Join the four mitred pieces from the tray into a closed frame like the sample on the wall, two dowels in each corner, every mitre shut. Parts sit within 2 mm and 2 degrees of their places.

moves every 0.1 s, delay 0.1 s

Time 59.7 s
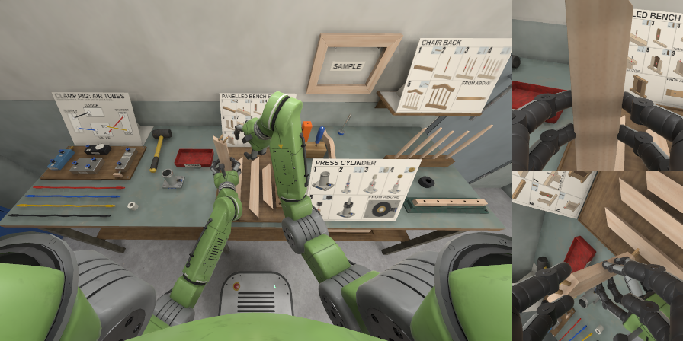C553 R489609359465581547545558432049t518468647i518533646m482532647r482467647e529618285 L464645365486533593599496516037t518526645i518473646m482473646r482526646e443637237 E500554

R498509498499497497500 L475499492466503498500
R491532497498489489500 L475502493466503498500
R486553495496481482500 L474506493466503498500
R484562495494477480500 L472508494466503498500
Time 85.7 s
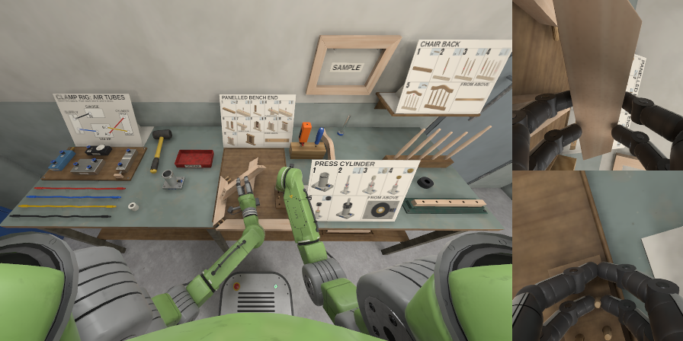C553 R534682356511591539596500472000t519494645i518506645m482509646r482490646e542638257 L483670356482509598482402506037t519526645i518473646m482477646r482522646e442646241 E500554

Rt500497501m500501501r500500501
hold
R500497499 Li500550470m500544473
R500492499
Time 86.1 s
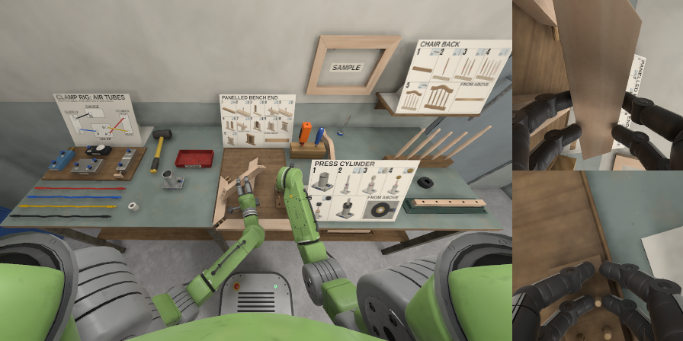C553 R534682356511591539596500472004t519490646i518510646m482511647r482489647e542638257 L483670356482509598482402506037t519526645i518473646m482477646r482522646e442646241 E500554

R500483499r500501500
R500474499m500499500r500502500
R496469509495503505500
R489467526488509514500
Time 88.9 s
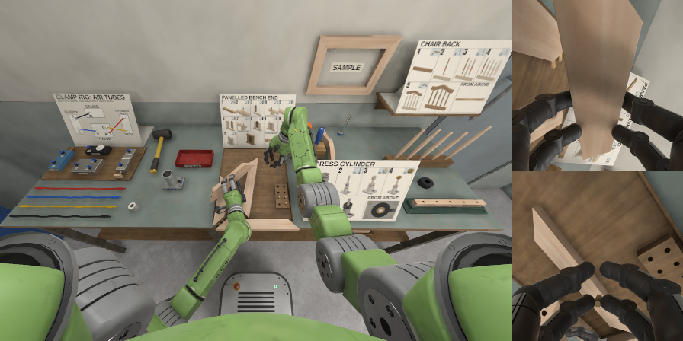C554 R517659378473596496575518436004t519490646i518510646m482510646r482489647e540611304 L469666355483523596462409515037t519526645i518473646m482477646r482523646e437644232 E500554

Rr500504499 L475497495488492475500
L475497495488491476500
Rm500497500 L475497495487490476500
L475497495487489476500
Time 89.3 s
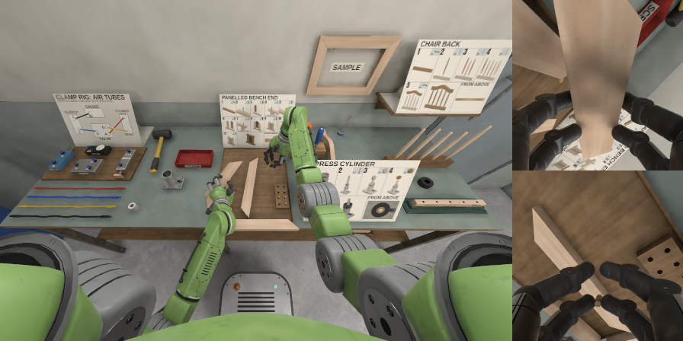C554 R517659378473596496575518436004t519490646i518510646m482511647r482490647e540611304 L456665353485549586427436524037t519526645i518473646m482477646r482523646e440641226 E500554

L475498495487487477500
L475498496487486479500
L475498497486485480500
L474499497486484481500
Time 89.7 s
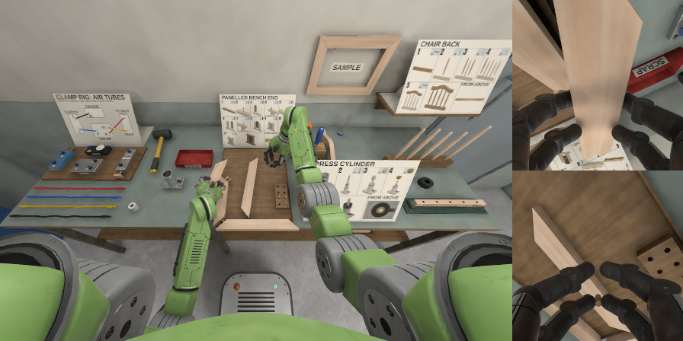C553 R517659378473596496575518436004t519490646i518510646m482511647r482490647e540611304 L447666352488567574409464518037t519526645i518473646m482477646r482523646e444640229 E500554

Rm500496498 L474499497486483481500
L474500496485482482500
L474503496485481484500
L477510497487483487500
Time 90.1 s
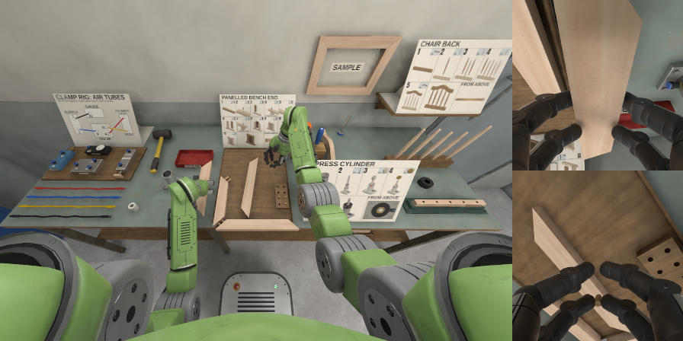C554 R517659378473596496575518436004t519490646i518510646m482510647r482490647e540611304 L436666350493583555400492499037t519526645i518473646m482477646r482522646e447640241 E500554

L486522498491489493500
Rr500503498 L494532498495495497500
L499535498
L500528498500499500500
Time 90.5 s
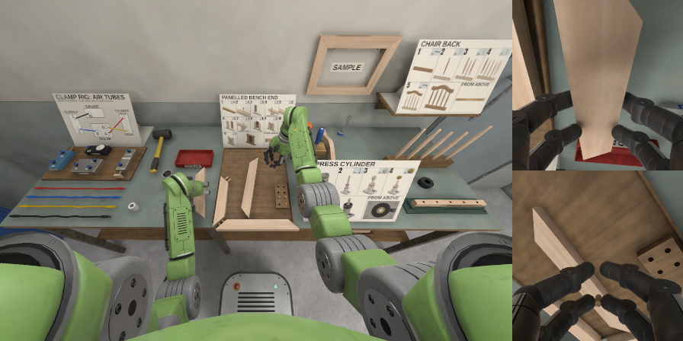C554 R517659377473596496575518436004t519490646i518510646m482510647r482490647e540611304 L431677349495590544401501486037t519526645i518473646m482477646r482523646e446640248 E500554

L500514499
hold
Rr500504499
hold
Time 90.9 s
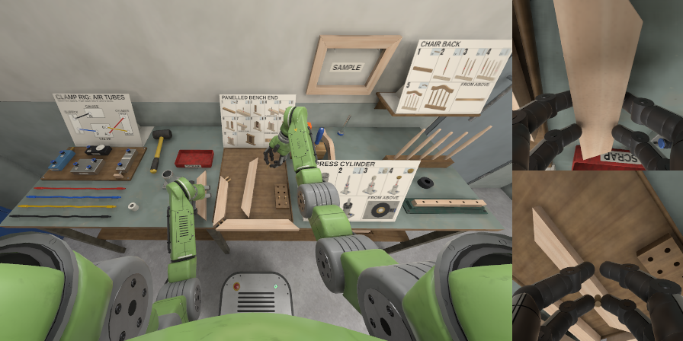C554 R517659377473596496575518436004t519490646i518510646m482510647r482489646e540611304 L431683349495590544401501486037t519526645i518473646m482477646r482523646e446641247 E500554

L501501499
L501505499
L500509499500500501500
L500511499
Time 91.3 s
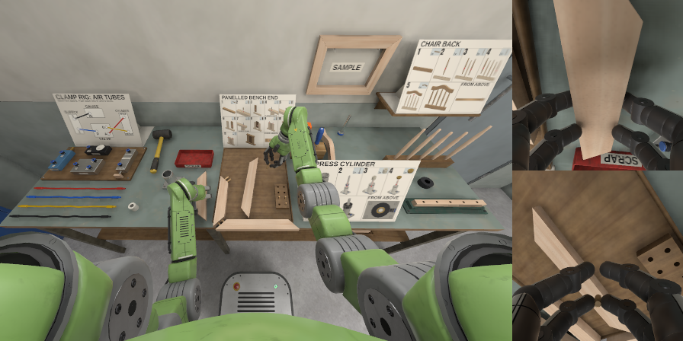C554 R517659377473596496575518436004t519490646i518510646m482510647r482489647e540611304 L431684349495590544401501486037t519526645i518473646m482477646r482523646e446641246 E500554

L500509498
L500505498
hold
L501499499501500500500
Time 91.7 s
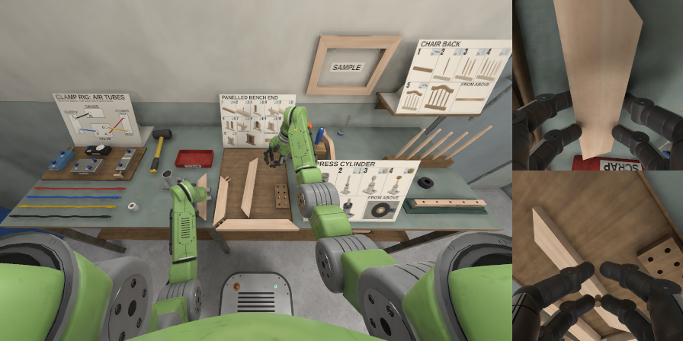C554 R517659377473596496575518436004t519490646i518510646m482510647r482489647e540611304 L431688349494589544401500486037t519526645i518473646m482477646r482523646e447642246 E500554

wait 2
L500499499t500478492i499533486m499529487r499472488
Lt500496499i500506499m500505499r500495499
Lt500501500i500499500m500499500r500501500
Rr500505498 Lt500501500i500499500m500498500r500502500
Lt500501500i500499500m500497500r500503500
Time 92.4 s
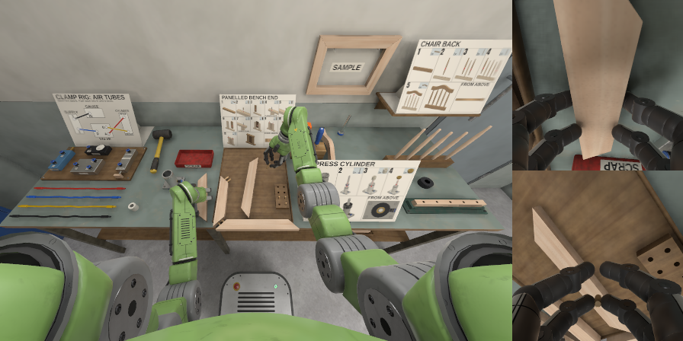C554 R517659377473596496575518436004t519490646i518510646m482510647r482489647e540611304 L431688349494589545401500486040t519528646i518471646m482477646r482523646e447642245 E500554

Lt500502500i500499500m500496500r500504500
Rr500505499 Lt500505500i500496500m500493500r500508500
Lt500505500i500496500m500493500r500507500
Lt500503500i500497500r500506500
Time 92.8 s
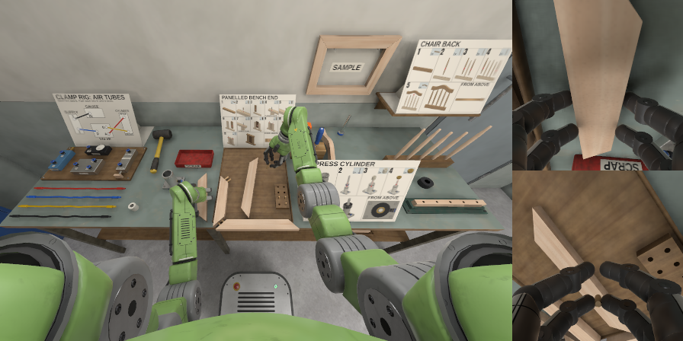C554 R517659377473596496575518436004t519490646i518510646m482510647r482490646e540611304 L431688349494589545401500486045t519531646i518469646m482472646r482527646e447642245 E500554

hold
Rm500496498 Lt500500501
Rr500504498 Lm500499501
hold
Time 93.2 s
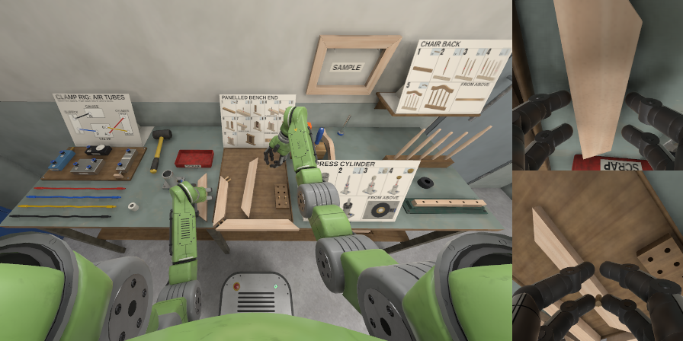C554 R517659377473596496575518436004t519490646i518510646m482511647r482490647e540611304 L431688349494589545401500486051t519534646i518467646m482467646r482533646e447642245 E500554

hold
Lr500500501
L500500500497500500500
L500502501490499499500
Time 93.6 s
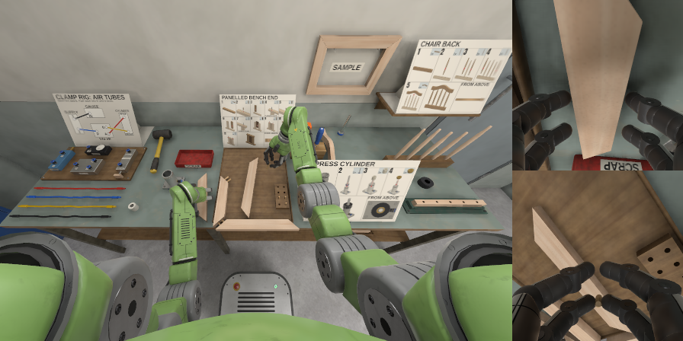C554 R517659377473596496575518436004t519490646i518510646m482511646r482490647e540611304 L431688349494589544401500486051t519534647i518467646m482466647r482533647e446642246 E500554

L500504503483499498500
L500505505479500497500
L500503504481500497500
Rr500503498 L500501502488500498500
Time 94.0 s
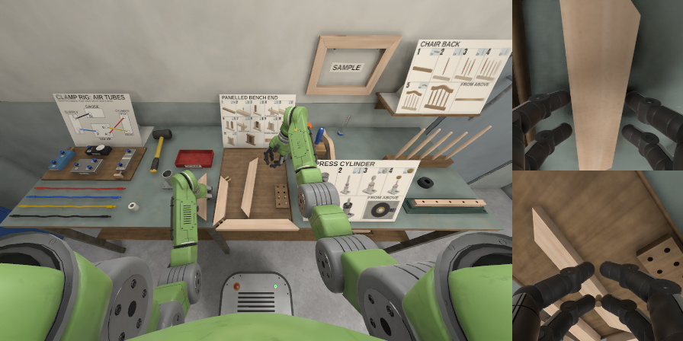C553 R517659378473596496575518436004t519490646i518510646m482511646r482490647e540611304 L431690350496597525401500485051t519534647i518467646m482466647r482533647e445640258 E500554

hold
Rm500495499r500503499
hold
hold
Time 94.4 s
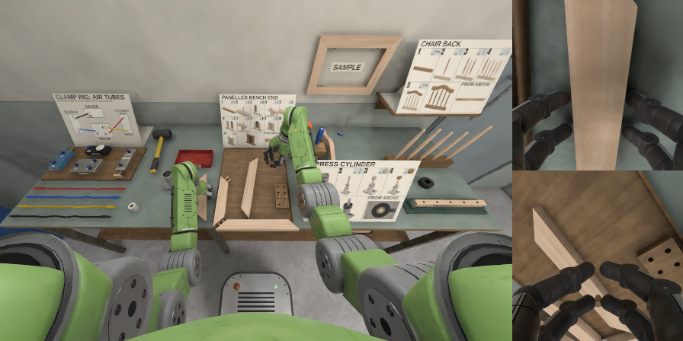C554 R517659377473596496575518436004t519490646i518510646m482510646r482490646e540612304 L431690350497599515401500485051t519534647i518466646m482466647r482533647e444638265 E500554

hold
hold
L501500499
hold
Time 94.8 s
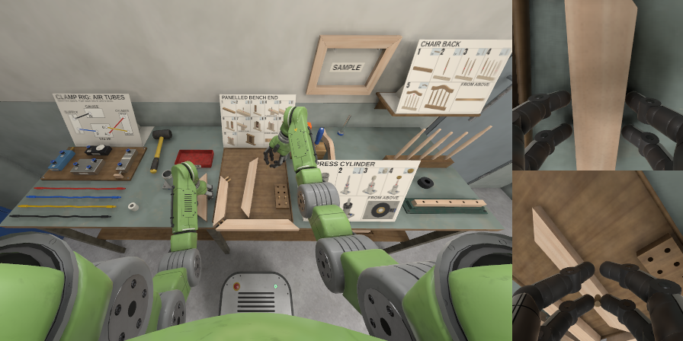C554 R517659377473596496575518436004t519490646i518510646m482510647r482489647e540611304 L431690350497599515401500485051t519534647i518466646m482466647r482533647e444638265 E500554

hold
Rm500497498r500505498 Lt500499500i500500501m500502500r500498500
Lt500495500i500504501m500505500r500494500
Lt500495500m500505500
Rr500505499 Lt500495500i500505500m500506500r500494500
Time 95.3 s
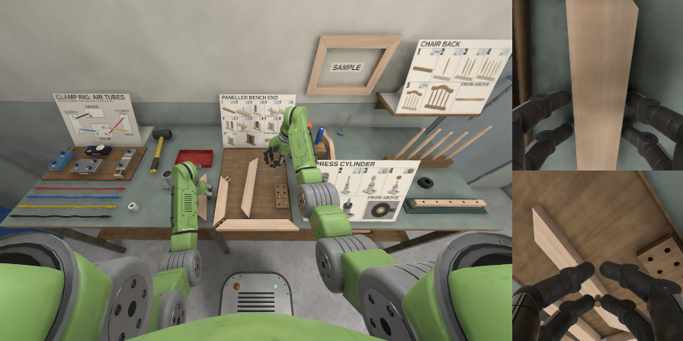C554 R517659377473596496575518436004t519490646i518510646m482510646r482489646e540612304 L431690350498599515401500485049t519532647i518467647m482468647r482531647e444638265 E500554

Rm500496499 Lt500495500i500506500m500506500r500500499
Lt500499500m500501500
Li500506500
Lt500495499i500505499m500506498r500495499
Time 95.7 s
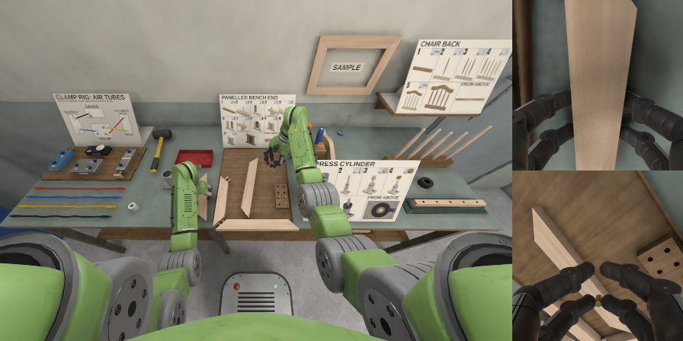C554 R517659377473596496575518436004t519490646i518510646m482511647r482490647e540611304 L431690350498599515401500485042t519528647i518470647m482471647r482529646e444638265 E500554

Lt500480493i500525491m500528490r500474492
Lt500467486i500542479m500544478r500457480
Rr500504498 Lt500462481i500550471m500551470r500451472
Li500549472
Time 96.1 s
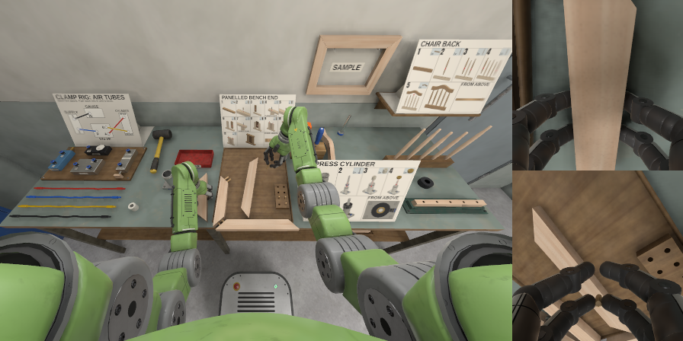C554 R517659377473596496575518436004t519490646i518510646m482511647r482490647e540611304 L431691350498599515401500485037t519526646i518473646m482473646r482526646e444638265 E500554

Lt500464482r500453473
hold
hold
R509481505 L500485499
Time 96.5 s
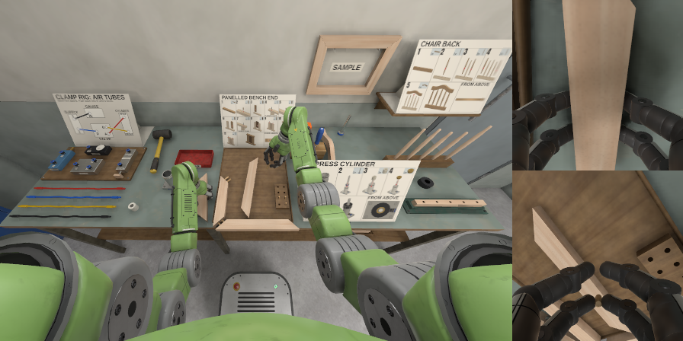C554 R517659377473596496575518436004t519490646i518510646m482511647r482490647e540612304 L431691350498599515401500485037t519525646i518473646m482473646r482526646e444638265 E500554

R516466509m500495498 L500470499
R513472507500500501500 L500461500
R505491501r500503498 L502462500501500501500
R501499499 L508463500504504503500
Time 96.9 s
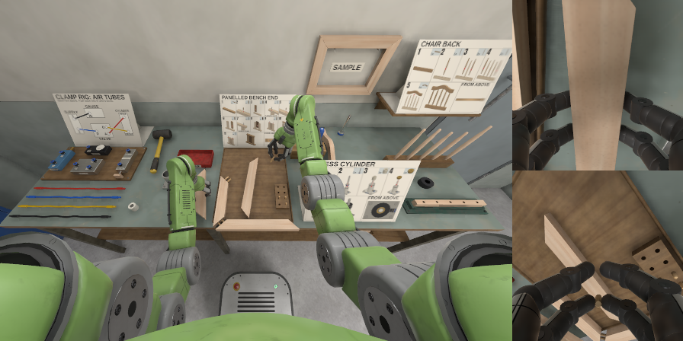C554 R521650380472596496574519436004t519490646i518510646m482510647r482490646e542606307 L431679350497599516401500485037t519525646i518473646m482473646r482526646e444636265 E500554

L515466500509509505500e505494490
Rr500504499 L522473500513514508500
L528480501516518511500
L530487501517519514500
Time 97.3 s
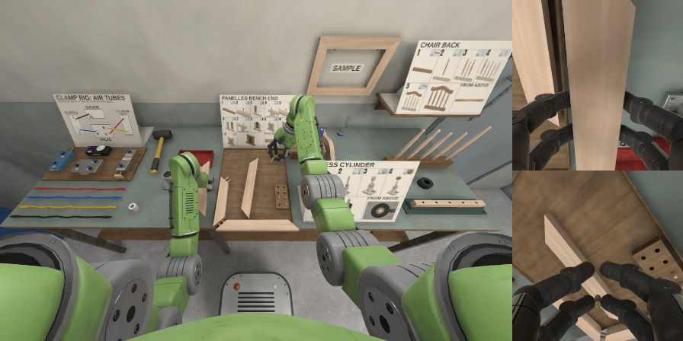C554 R521650380472596495574519436004t519490646i518510646m482510646r482489646e543606307 L438668351492595530400492500037t519525646i518473646m482473646r482526646e446635261 E500554

Rr500504499 L530489501518518515500
L530491501518517516500
R500499499m500495499 L530493501517517517500
L530495501516516518500
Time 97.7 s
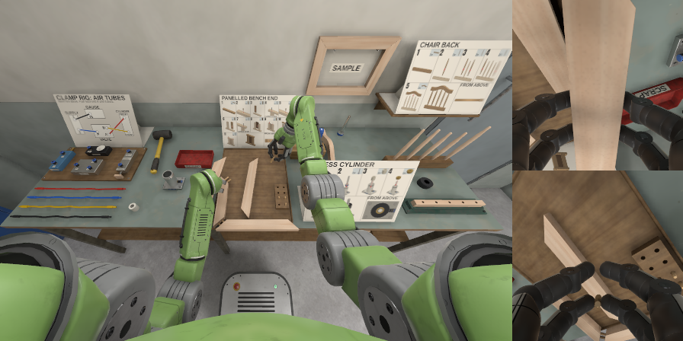C554 R521650380472596495574519436004t519490646i518510646m482510646r482489647e542606307 L450663352483581556408467520037t519525646i518473646m482473646r482526646e447639247 E500554

L529497502516515519500
L529500502516514521500
Rm500496498 L529502502516513522500
L529505502515511522500
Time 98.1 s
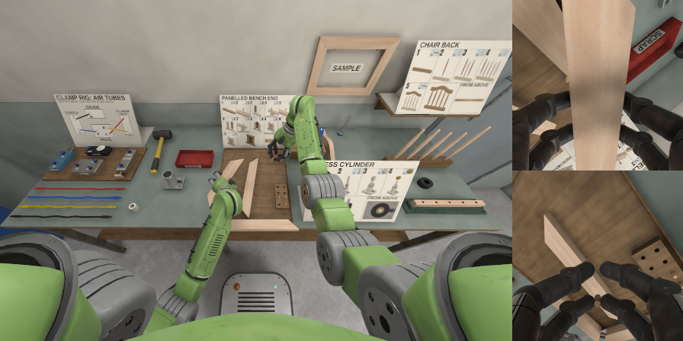C554 R521650380472596496574519436004t519490646i518510646m482510647r482489647e542606308 L462662354477560577427437527037t519525646i518473646m482473646r482526646e444641239 E500554

L529506502515510523500
L530508502514509524500
L530510502514507524500
Rr500505498 L529512503514505525500
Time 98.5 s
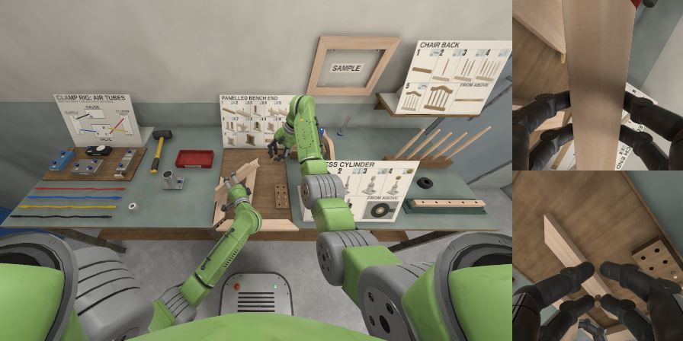C554 R521650380472596496574519436004t519490646i518510646m482510647r482489647e542606308 L475664356472533590457412519037t519525646i518473646m482473646r482526646e442643239 E500554

R499501498 L527512503513504524500
R494508494 L517507501508503515500
R490516491m500497498 L506502500
R490516491 L500499499
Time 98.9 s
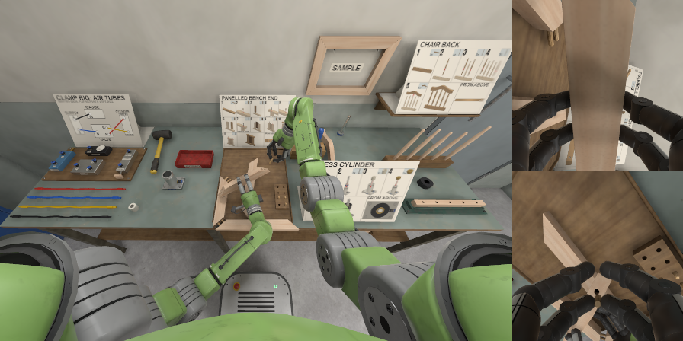C554 R519653379472596495574519436004t519490646i518510646m482510647r482489647e541607306 L483668357471511595483402506037t519525646i518473646m482473646r482526646e446645245 E500554

R492509493
R496504496m500496499
R499501498r500505499
hold
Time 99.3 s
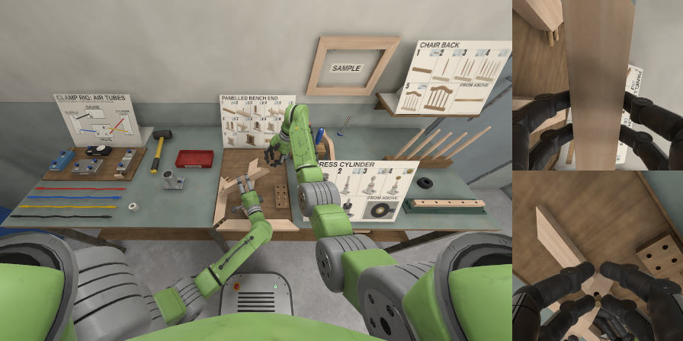C554 R517657378472596496574519436004t519490646i518510646m482511646r482490646e541611305 L484668357471511595483402506037t519525646i518473646m482473646r482526646e447645245 E500554

hold
R497502498 L500499499501500500500
R494505498
R495506498r500504498
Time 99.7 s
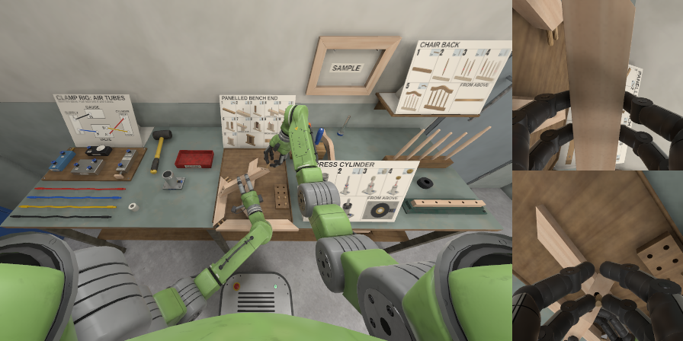C554 R516658377472596495574519436004t519490646i518510646m482511647r482490647e540611304 L484668357471510595483402505037t519525646i518473646m482473646r482526646e447645245 E500554

R497503498
R498502497 Lr500453472
hold
Rr500503498
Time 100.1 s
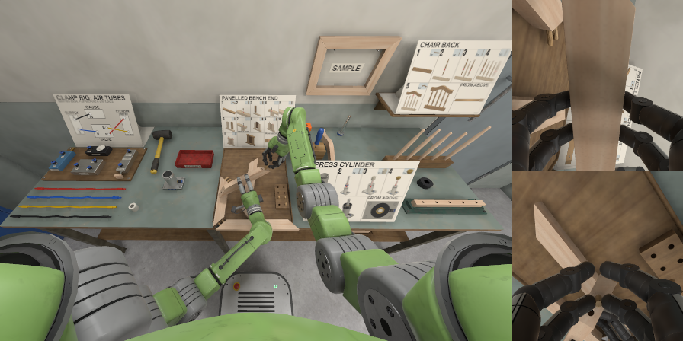C554 R515660377472596495574519436004t519490646i518510646m482511647r482490647e540612304 L484668357471510595483402505037t519525646i518473646m482473646r482525645e447645245 E500554

Rm500495498
hold
hold
Rm500495499r500504499
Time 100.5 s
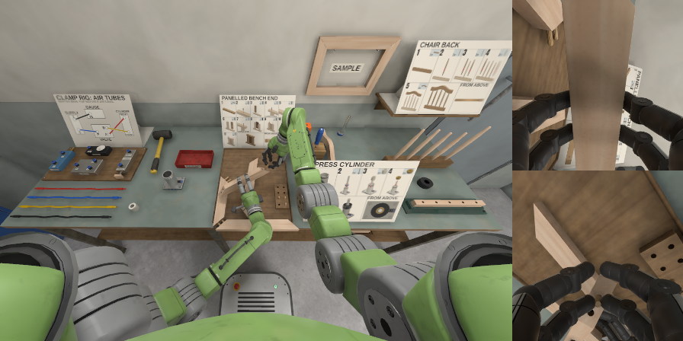C554 R515660377472596496574519436004t519490646i518510646m482510646r482490646e540612304 L484668357471510595483402505037t519525646i518472646m482473646r482525645e447645245 E500554

hold
R499499498
Rr500504499
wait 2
R501498499m500496498
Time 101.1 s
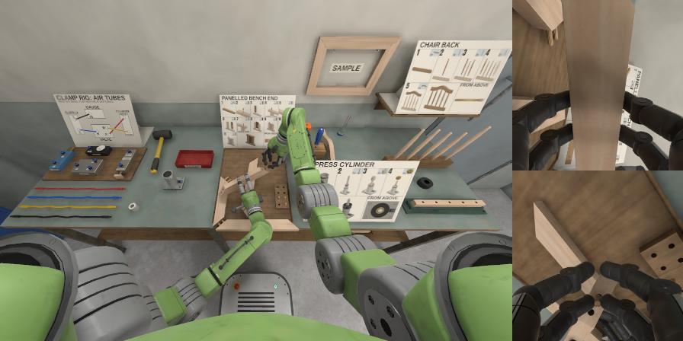C554 R515659377472596496574519436004t519490646i518510646m482510647r482489647e539612304 L484668357471510595483402505037t519525646i518472646m482473646r482525645e447645245 E500554

R502497500
R501499499r500505498
R499501498
hold
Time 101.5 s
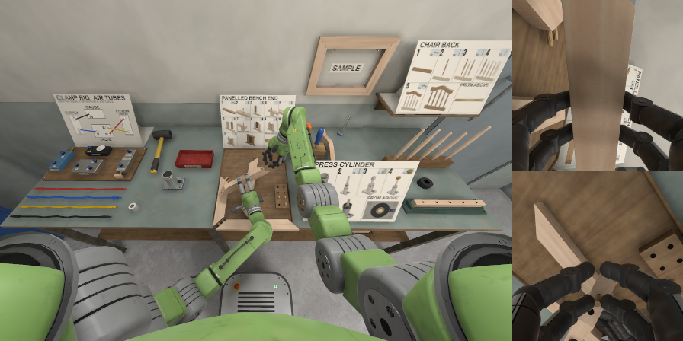C554 R515659377472596496574519436004t519490646i518510646m482510647r482489647e540612304 L484668357471510595483402505037t519525646i518472646m482473646r482525645e447645245 E500554

hold
Rm500497498
hold
hold
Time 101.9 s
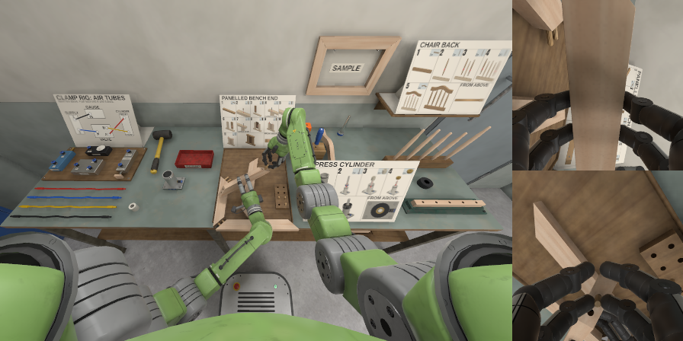C554 R515660377472596496574519436004t519490646i518510646m482510646r482489647e540612304 L484668357471510595483402505037t519525646i518472646m482473646r482525645e447645245 E500554

R500500498
R499501497m500496499r500505499
R499501498
hold
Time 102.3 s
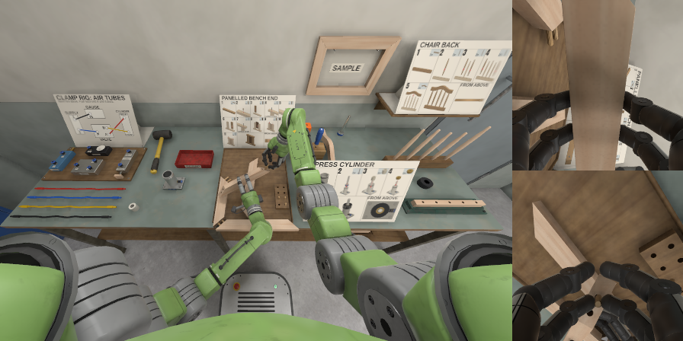C554 R515660376472596496574519436004t519490646i518510646m482511646r482490646e539613303 L484668357471510595483402505037t519525646i518473646m482473646r482525645e447645245 E500554

hold
L500499499500500500500
Rt500497500i500503500m500498499r500501498
Rt500494500i500506500m500502499r500497498
R501498499m500503499r500496499
R502496500m500504499r500495499
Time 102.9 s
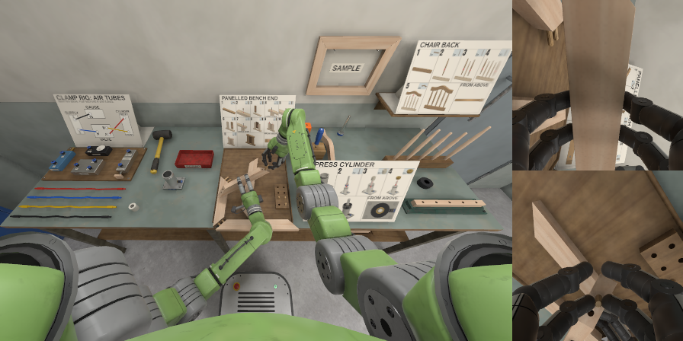C554 R515660376472596495574519436009t519487646i518512646m482511646r482489646e539613303 L484668357471510595483402506037t519525646i518472646m482473646r482525645e447645245 E500554

R504492501m500503500r500496500
R509489499502498499500m500503501r500497501
R514488493506494497500
R517500476513488494500m500501501e504526467
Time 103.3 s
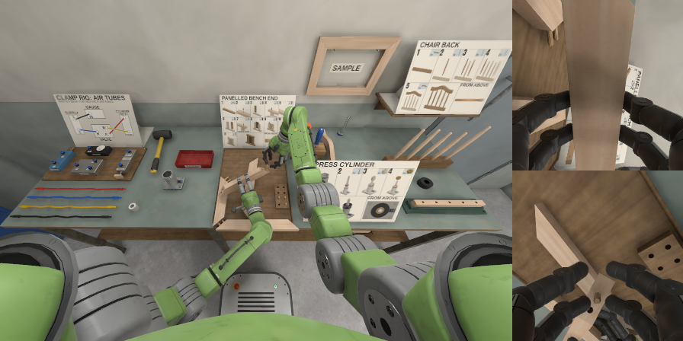C554 R517657377472596496575519437016t519484646i518516646m482515646r482485645e540612303 L484668357471510595483402506037t519525646i518472646m482473646r482525645e447645245 E500554

R517513458518482491500e503543442
R517521446521479487500
R518521443522477485500
R518523443520476483500
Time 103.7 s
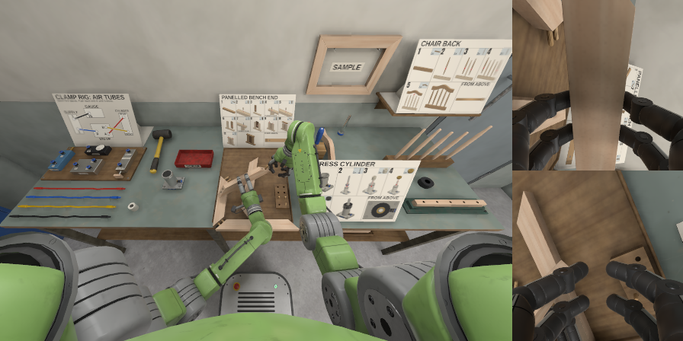C554 R524660363484597515589521461016t519484646i518516646m482516647r482484646e541625281 L484667357471510595483402506037t519525646i518472646m482473646r482525645e446645245 E500554

R518524445518477481500
R514527458514483484500
R508531474509490490500
R503524488504495495500
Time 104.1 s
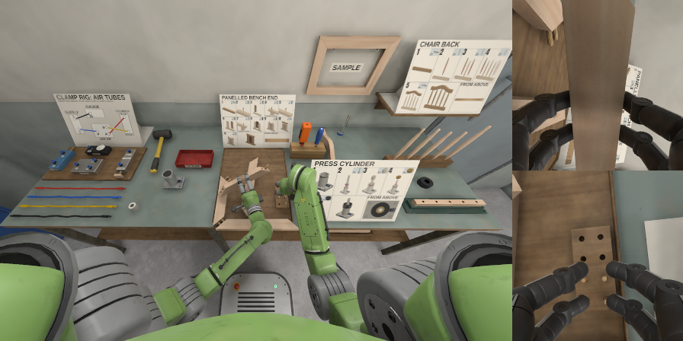C553 R532670343499593538600504493016t519484646i518516646m482516647r482484646e545637248 L484667357471510595483402505037t519525646i518472646m482473646r482525645e447645246 E500554

hold
hold
hold
R499507499
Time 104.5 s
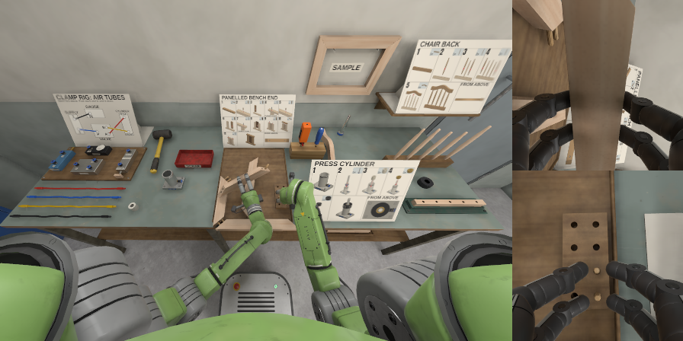C553 R532676340501591541600500498016t519484646i518516646m482516647r482484646e546638241 L484667357471510595483402506037t519525646i518472646m482473646r482525645e447645246 E500554

R499514499500500501500
R500515499
R500511499
R500506499 Lt499465483m501551471r501453471
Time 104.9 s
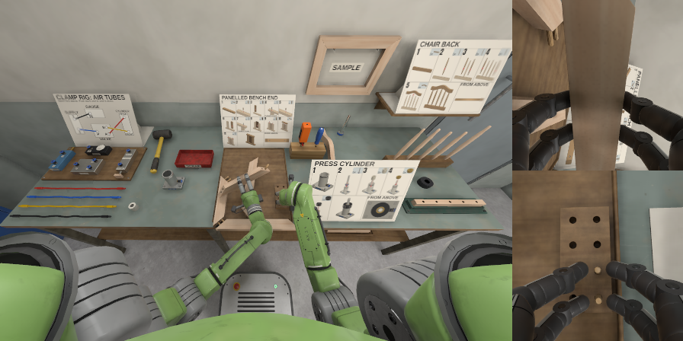C553 R532681340501591540600500498016t519484646i518516646m482516647r482484646e546639241 L484667357471510595483402506037t519525646i518472646m482473646r482525645e447645246 E500554

R500502499
hold
hold
Rt500502500i500498500m500497500r500502500
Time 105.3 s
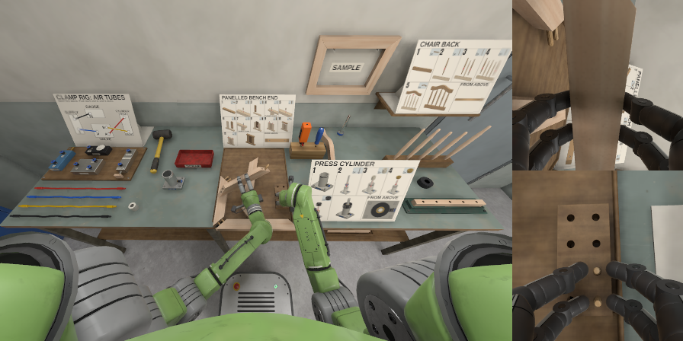C553 R532682340501591541600500498016t519484646i518516646m482516646r482484646e546639240 L484667357471510595483402506037t518525646i518473646m482472646r482525645e447645246 E500554

Rt500504500i500496500m500495500r500504500
Rt500504500i500496500
Rt500504500i500496500m500496500r500504500
R499500499t500502499i500496499m500496499r500503499
Rt500505498i500491497m500491497r500508497
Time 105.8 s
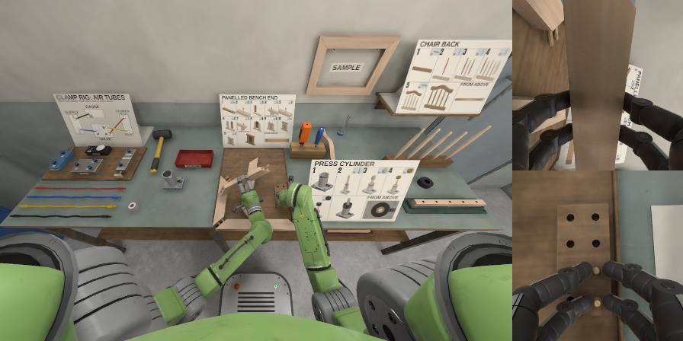C553 R532682340501591541600500498006t519489646i518511646m482511647r482488646e546639240 L484667357471510595483402506037t518525646i518473646m482472646r482525645e447645246 E500554

Rt500507497i500489495m500488495r500511495
hold
hold
R500494499t500499501i500502501m500497499r500503500
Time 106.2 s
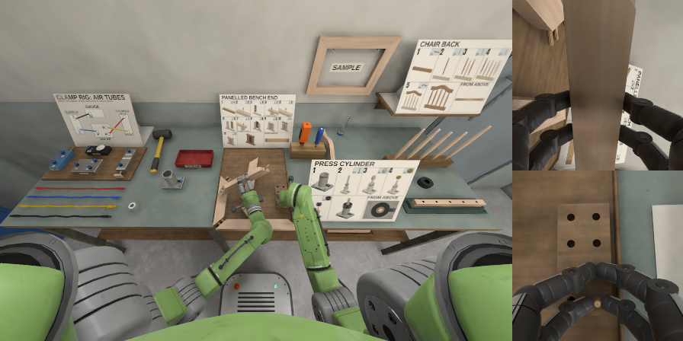C553 R532682340501591540600500498000t519493645i518505644m482509646r482490645e546639240 L484667357471510595483402506037t518525646i518473646m482472646r482525645e447645246 E500554

R500488499
R500479499r500503499
R499472502499502501500t500498501i500503502m500501501r500501500
R493469518494508507500
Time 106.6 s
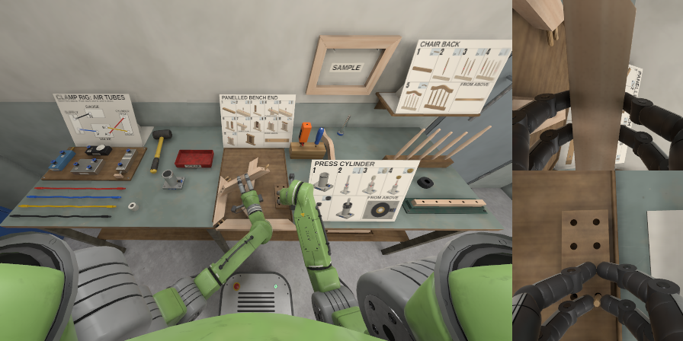C553 R532675340500592540600501497000t519491646i518508645m482510646r482489646e545638242 L484667357471510595483402506037t518525646i518473646m482472646r482525645e447645246 E500554

R487469536488514513500
R484468546484517515500r500502500
R484468548483519515500i500501500
R485468546482519514500r500502500
